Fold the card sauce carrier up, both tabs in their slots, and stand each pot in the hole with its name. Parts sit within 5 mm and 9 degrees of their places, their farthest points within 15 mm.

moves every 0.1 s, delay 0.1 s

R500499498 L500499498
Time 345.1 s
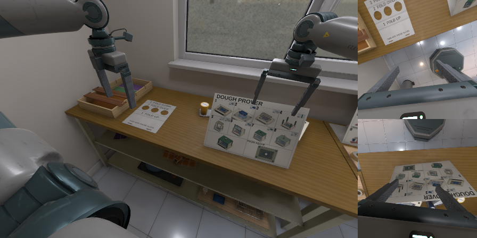C539 R593582362500600500418500557128e612526280 L444573362500600500582500443128e371512319

R500496498 L500496499
R500490498e498492502 L500490499e501490502
R500480499e498483502 L500480499e501481502
R500471498e498474502 L500471498e501472501
R500467498e497472502 L500466497e502469501
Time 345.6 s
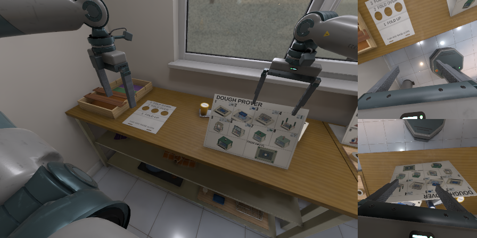C539 R593581362500600500418500557128e611525279 L444572362500600500582500443128e371511319

R500466498e496471502 L500466498e502469500
R501470499e497473502 L500469499e502471501
R500474499e498475502 L500474499e501474502
R500481499e500480502 L501481498e500478504
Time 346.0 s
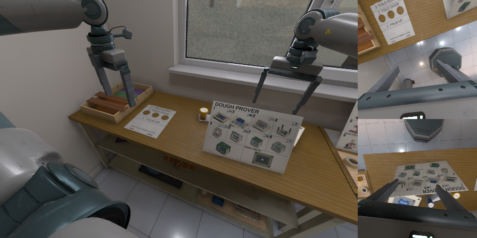C539 R593580362500600500418500557128e611524280 L444571362500600500582500443128e371510319

R500489498 L501489498
hold
hold
hold
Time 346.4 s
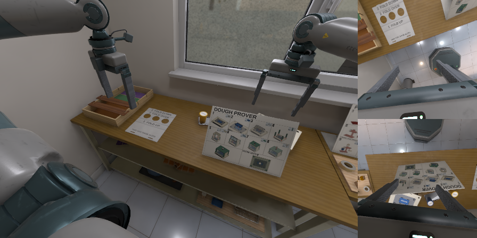C539 R593582362500600500418500557128e612526280 L444573362500600500582500443128e371512319

hold
hold
B501501501
B505506507
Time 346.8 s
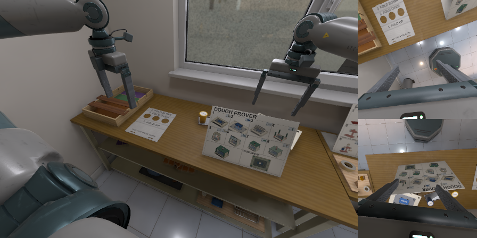C539 R593582362500600500418500557128e612526280 L444573362500600500582500443128e371512319

B513516518
B523527531
B531536543
B537544551
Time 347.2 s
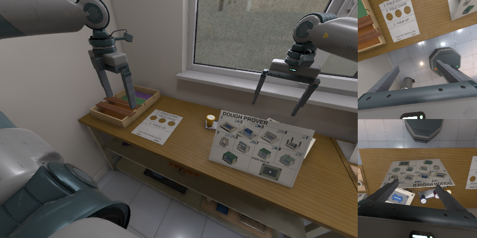C539 R593582363500600500418500557128e611526281 L444573363500600500582500443128e371512321

B540549556
B541551558
B539549557
B536546553
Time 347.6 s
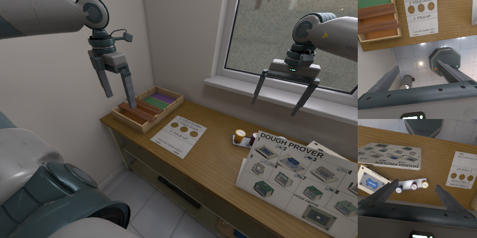C539 R593582362500600499418500557128e611526279 L444573362500600499582500443128e371512318

B532540547
B526531537
B518520525
B508510512
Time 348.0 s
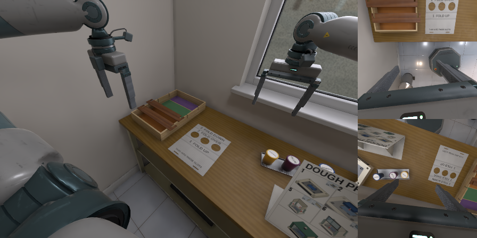C540 R593582361500600499418501557128e613526277 L445573361500600499582499443128e372512317

hold
hold
hold
hold
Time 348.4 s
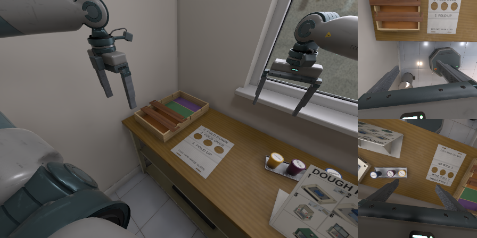C539 R593581362500600500418500557128e612526280 L444572362500600500582500443128e371512320

hold
hold
hold
hold
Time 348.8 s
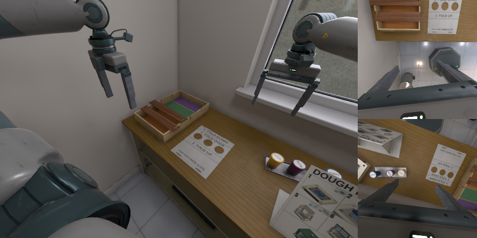C539 R593582362500600499418500557128e612526279 L444573362500600499582500443128e371512319

hold
hold
hold
R496504497500503502460 L499510497500500500460
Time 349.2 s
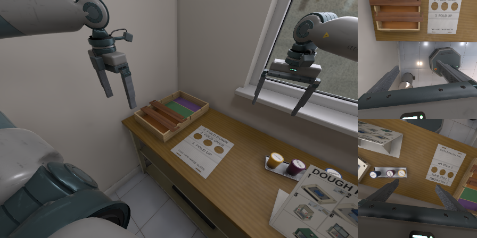C539 R593582362500600500418500557128e612526280 L444573362500600500582500443128e371512319

R492509495500508504460 L498522495500500500460
R486516493500513507460 L497539492500500500460
R482520492500517509462 L496551491500500500479
R479524492500519511500 L496560491
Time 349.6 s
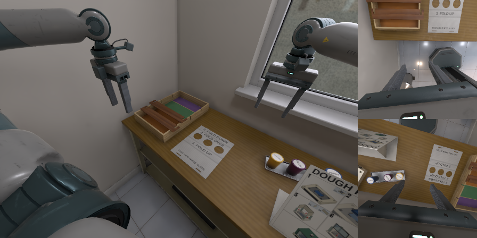C539 R589587361494600500426495567088e615529278 L443584361500600500582500443067e368520321

R477525491500520512500 L498564491
R476526491500521512500 L502564492
R477525491500520512500 L508563493500501500500
R480522492499518511500 L514553496
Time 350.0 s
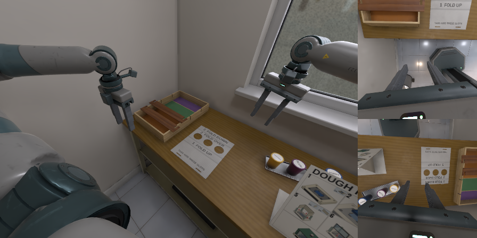C539 R581596358480598503446486583052e621536275 L444607359500600499582500443067e366531324

R484518494499515509500 L518543498
R486516495500513508500 L519534500501501500500e508579528
R487514495500511507500 L519530501e512601525
R488513495500510506500 L521524502501501500500e521608524
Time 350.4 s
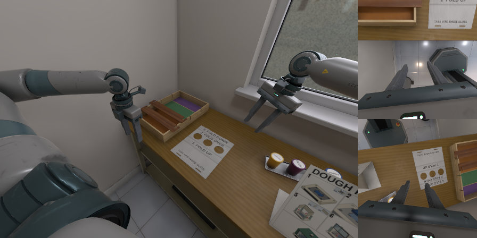C539 R575602357471596507463482591052e625542272 L450621358500600499581500441067e369554333

R489511495500510506500 L522520503e528595521
R490511496500510505500 L524517503500501500500e531574519
R490511495500510506500 L526517503e532554518
R487516494500513508500 L537518506500502500500e541546524
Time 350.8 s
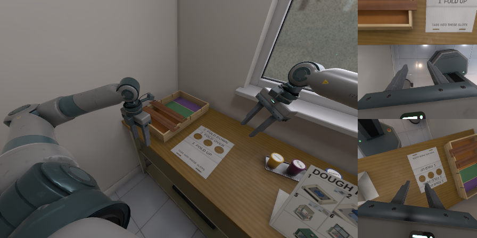C539 R571607356466594511476481595052e628545270 L458628360500600499581499441067e378581340

R482520494500517510500 L550519510501503500500e552537532
R479524493500519511500 L561516513501503500500e561526538
R478526493500520512500 L564513515501503501500e560514538
R478525493500521512500 L565510515501503500500e560503536
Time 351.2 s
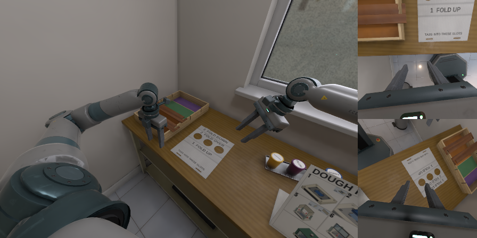C539 R565614354459589519499479598052e632552266 L477634364500600499579500438067e397592351

R478525493500521512500 L564510515501503500500e558495533
R478524493500521512500 L565509515501503499500e558488531
R478525493500521512500 L564509515e558485528
R479525493500521512500e507518491 L565509515500503499500e559492523
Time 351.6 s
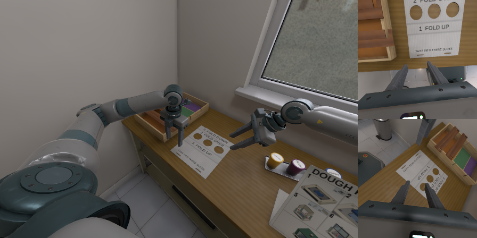C539 R558623353453584528523481595052e635557263 L496638369499600500577501436067e412590360

R480525494500521512500e506517491 L564509515500503499500
R480524494500521512500 L565510516500503499500
R479525493500521512500 L565510516501502499500
R479525493499521512500 L565511515501502499500
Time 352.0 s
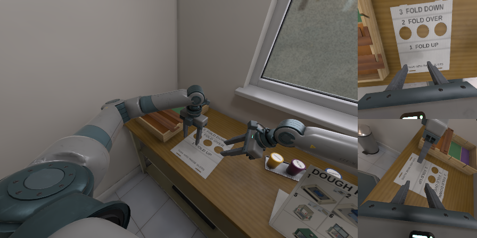C539 R551632351451577541549486586052e637563259 L519642375499600499575500433067e433589367

R480525493499520512500 L564510515501503499500
R481523493500520512500 L561509514
R483521494500518511500 L555509513501502499500
R487516495500515509500 L543507510501502499500
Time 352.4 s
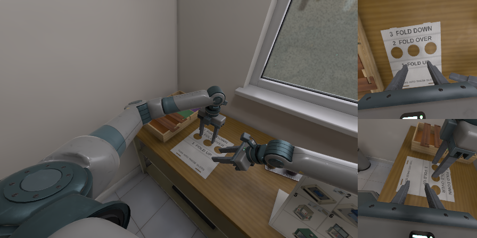C539 R543642349452570553571496570052e637580256 L543646381499600500572501431067e460591367

R491511497500511506500 L531505506
R494506498 L517502503
L507501501
L501500500
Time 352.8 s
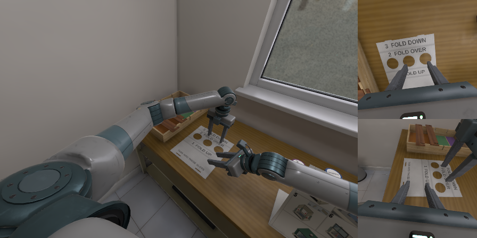C539 R540645348454567558578500563052e635589254 L551647382499600500571501430067e469591366

hold
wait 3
R500499498 L499498499
R499498498 L499498498
hold
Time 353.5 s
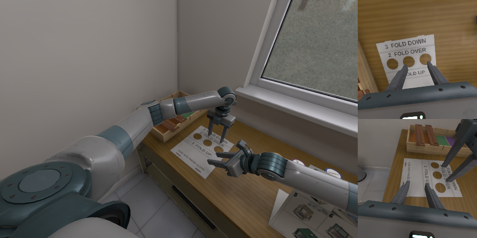C539 R540645348454567558578500563052e635589254 L551647383500600500571500430067e468591366

hold
hold
R500510499e499504500 L499508499
R499521499e497512499 L499518500
R499535498e494521497 L499531500
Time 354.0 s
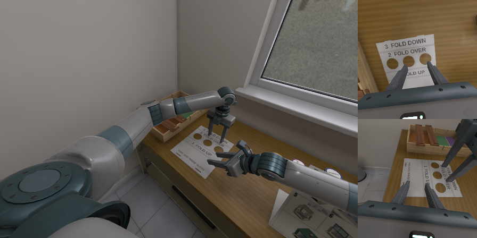C539 R540646348454567558578500563052e635590254 L551648382500600500571500430067e468592366

R499540499e492525496 L499537500
R500537499e492523496 L499536499
R500530499e493520496 L499529499
R500522498e495514497 L500521499
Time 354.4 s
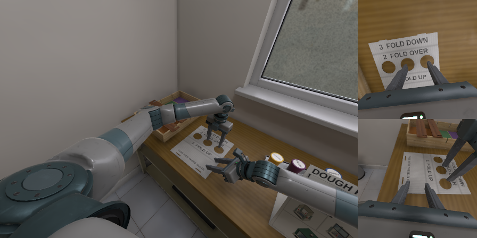C539 R540659348453567558578500563052e632598252 L551660383500600500571500430067e468598364

R499517498e496510499 L500514499
R500510499e497505500 L500508499
Re498503501
hold
